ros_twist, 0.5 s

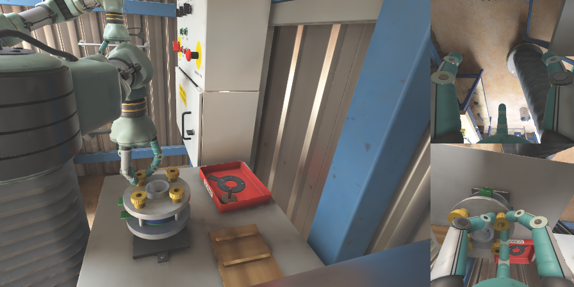R 340 -315 157, 0 0 -100, 64 77 0, 25, tips 0 -21 146, 18 5 145, -15 15 146. L 438 221 329, 0 0 -100, 21 -98 0, 142, tips 0 82 147, 71 -41 147, -71 -41 147. Base. Camera 235 -782 462, 51 74 -43, 84 -54 5

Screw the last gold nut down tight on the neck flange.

right_twist: {linear: {x: -0.001, y: 0.000, z: 0.000}, angular: {x: 0.00, y: 0.00, z: 0.01}}
right_gripper: {position: 0.011}
right_thumb: {thumb_x: 0.000, thumb_y: -0.021, thumb_z: 0.009}
right_index: {index_x: 0.033, index_y: -0.004, index_z: 0.014}
right_middle: {middle_x: -0.014, middle_y: 0.032, middle_z: 0.014}
left_twist: {linear: {x: 0.000, y: 0.000, z: 0.000}, angular: {x: 0.00, y: 0.00, z: 0.00}}
left_gripper: {position: 0.142}
left_thumb: {thumb_x: 0.000, thumb_y: 0.000, thumb_z: 0.000}
left_index: {index_x: 0.000, index_y: 0.000, index_z: 0.000}
left_middle: {middle_x: 0.000, middle_y: 0.000, middle_z: 0.000}
cmd_vel: {linear: {x: 0.000, y: 0.000}, angular: {z: 0.000}}
